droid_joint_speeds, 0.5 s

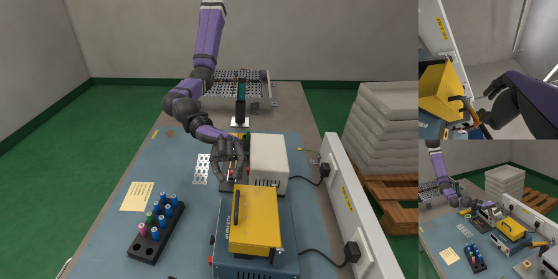R joints 9 32 71 -53 -17 -31, 708 113 239, 81 17 -56, 17 85 50, 29, tips 15 26 122, 23 69 123, 6 69 122, -9 31 78, -18 32 71. Torso joints 325. Base. Camera 1115 149 643, -79 -15 -59, -15 99 -5

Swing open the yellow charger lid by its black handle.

[0.00, 0.00, 0.02, -0.01, -0.02, 0.02, 0.69, 0.000, 0.000, 0.000, 0.000, 0.000, 0.000, 0.000, 0.000, 0.000, 0.000, 0.000, 0.000, 0.000, 0.000, 0.000, -0.054, 0.000, 0.000, 0.000]
